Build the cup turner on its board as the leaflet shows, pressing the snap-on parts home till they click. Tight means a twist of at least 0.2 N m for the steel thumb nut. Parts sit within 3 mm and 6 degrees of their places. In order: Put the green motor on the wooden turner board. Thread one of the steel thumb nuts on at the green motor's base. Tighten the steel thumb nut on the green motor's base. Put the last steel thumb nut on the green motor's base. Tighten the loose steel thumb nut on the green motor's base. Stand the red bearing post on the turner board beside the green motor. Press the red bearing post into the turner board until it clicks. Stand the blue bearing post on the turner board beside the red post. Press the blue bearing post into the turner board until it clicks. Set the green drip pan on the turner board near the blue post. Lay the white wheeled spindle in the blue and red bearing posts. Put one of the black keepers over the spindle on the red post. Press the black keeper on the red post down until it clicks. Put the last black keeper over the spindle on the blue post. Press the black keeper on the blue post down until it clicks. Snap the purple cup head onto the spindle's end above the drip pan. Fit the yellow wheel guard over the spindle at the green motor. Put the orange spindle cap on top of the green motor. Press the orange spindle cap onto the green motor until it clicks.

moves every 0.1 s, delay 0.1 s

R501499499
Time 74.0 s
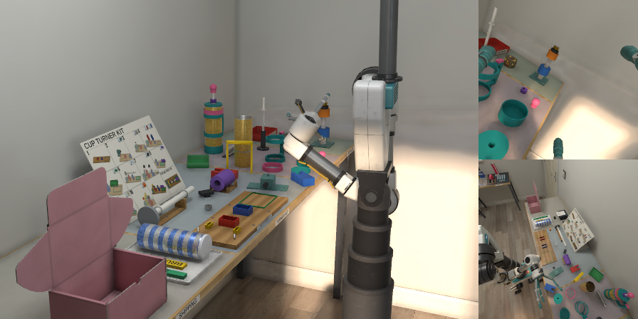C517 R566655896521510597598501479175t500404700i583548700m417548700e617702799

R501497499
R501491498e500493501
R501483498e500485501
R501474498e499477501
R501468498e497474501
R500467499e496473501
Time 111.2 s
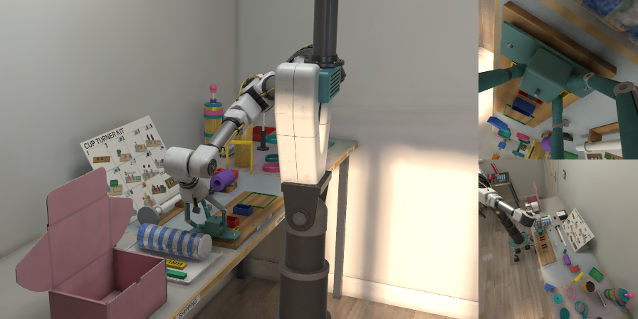C517 R473702746524582552408501540041t500449700i514507699m486506699e511607771

R501503498
hold
hold
hold
Rt500488500i507504500m492505500
Rt500481499i508505499m492505499
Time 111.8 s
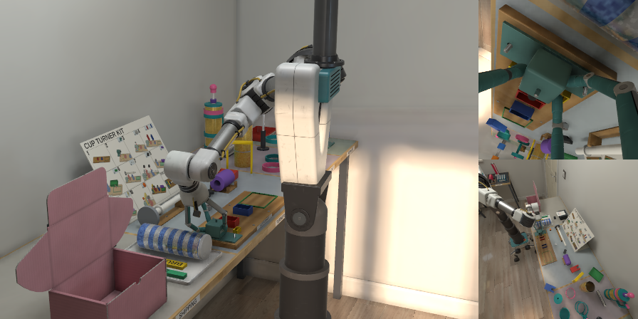C517 R473704746524582552408501540041t500449700i514507699m486506699e511608770

hold
R501499499i506504500m495503500
Rt500502500i500501501m500501501
Rt500506501i498500501m502500501
Ri497499501
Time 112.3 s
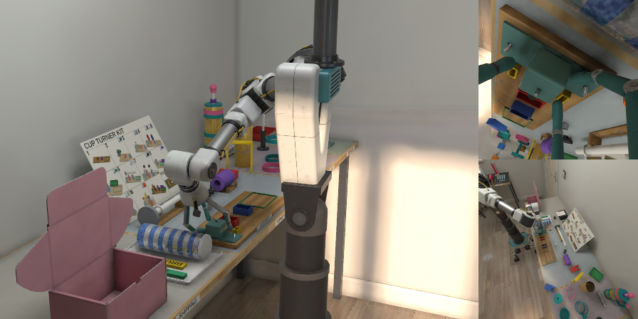C517 R473704746524582552408501540067t500431699i523512699m478512699e511608770

Rt500503500m502499500
hold
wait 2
R500495497
R499490496
R498480494
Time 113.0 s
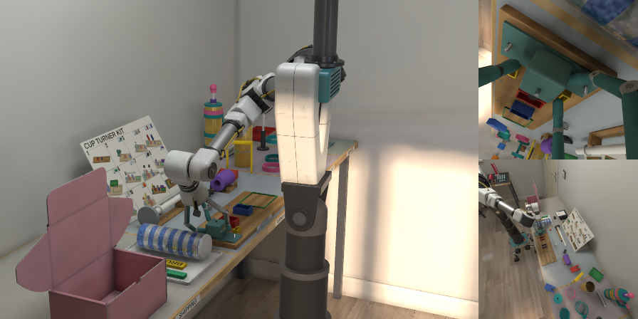C517 R473704746524582552408501540059t500437699i520511700m480511699e511608771

R497470492e494482504
R498464493e489469506
R498463494501500500500e486463506
R500472496e491471505
Re496483503
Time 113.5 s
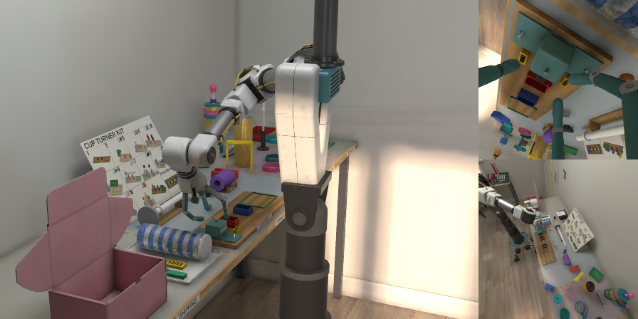C517 R472692744524582553408501540059t500437699i520511700m480511699e508600772

hold
hold
hold
R500495500499500500500t500503500i503502500m497502500
R500491504498499500500t500509500
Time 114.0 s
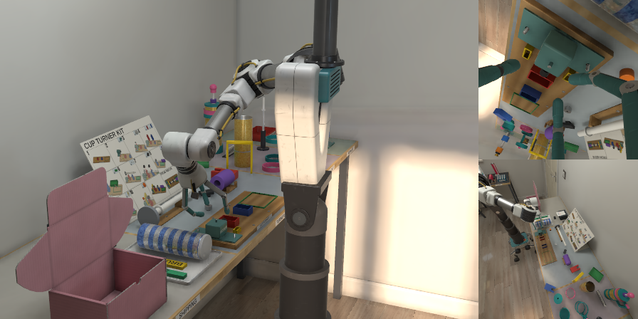C517 R472690744524582553408501540059t500437699i520511700m480511699e507596772

R500484513495496501500t500513500
R501478524491494502500t500513500
R502473538488491503500t500512500
R502473551485489504500t500512500
R502477561484487505500t500512500
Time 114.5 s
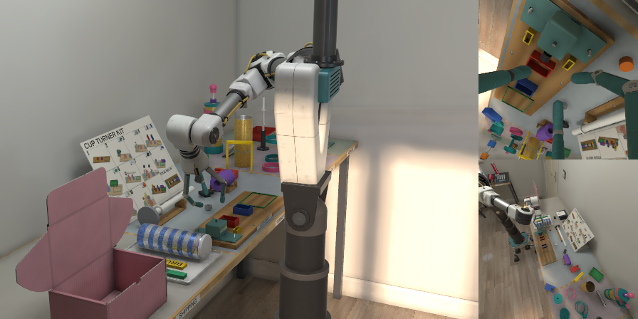C517 R472683752519587545406503533052t500455699i523513700m477513699e517590778

R502484568483486505500t500512500
R501491571484486506500t500512500
R501497572484485507500t500503500i495497499m505497499
R500503572485485508500t500509497i484491495m515491495
R501510571485485508500t500502500i501500500m499501500
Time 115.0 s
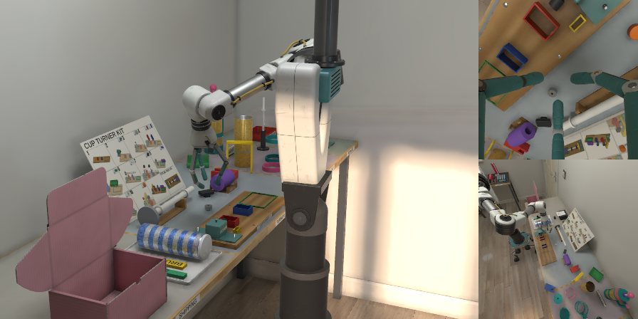C517 R471680778506597525401502514038t500470699i520512699m480511699e548581784

R502518568486485509500
R502525562486485509500i510506503
R502531552488487509500
R501535539491489508500
R501534525494492506500e487504502
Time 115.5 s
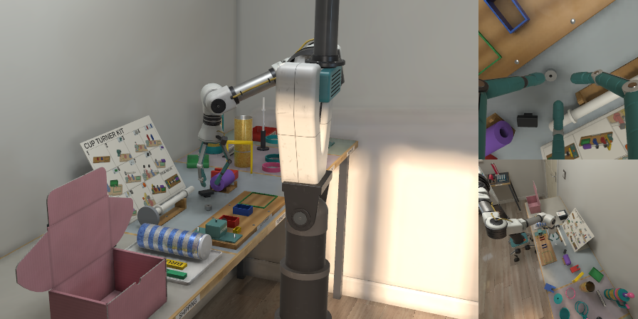C517 R470689803492600504400492495040t500473699i522513700m477513699e559580783

R501529513
R500517506499497502500
hold
hold
R501499498500500500500
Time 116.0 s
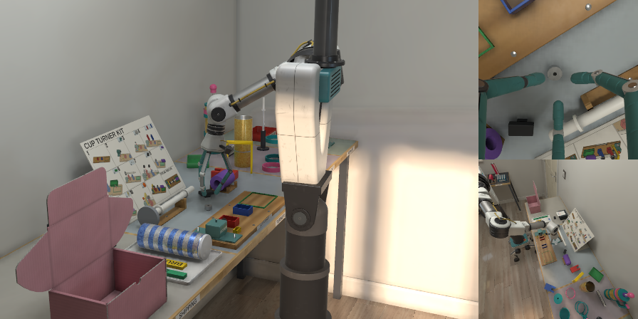C517 R470699808487599499401487489040t500473699i522513700m477513699e556581784

R501499498
hold
R501501498
R501504498
R501511498
R501519498
R501525499
